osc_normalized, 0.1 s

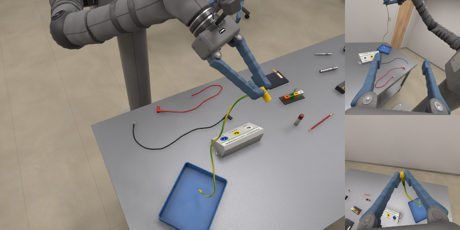R 815 -30 525, 84 28 -46, 31 -95 0, 11. L 292 310 321, 55 -83 -9, -81 -56 17, 124. Camera 1037 -373 915, -51 31 -80, 50 87 2

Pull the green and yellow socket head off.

[0.050, -0.013, 0.012, 0.005, -0.001, 0.006, 1.00, 0.000, 0.000, 0.000, 0.000, 0.000, 0.000, -1.00]
